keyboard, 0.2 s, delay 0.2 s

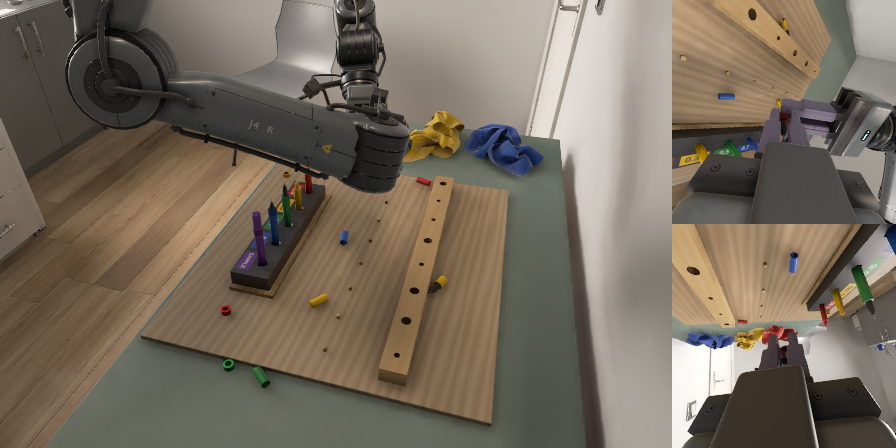R 43 456 769, -3 71 71, -100 0 -4, 13. L 42 441 793, 3 70 -71, 3 -71 -70, 14. Base. Camera 1426, -1 59 81, 100 1 0

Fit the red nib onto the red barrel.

R> z15 L> x13
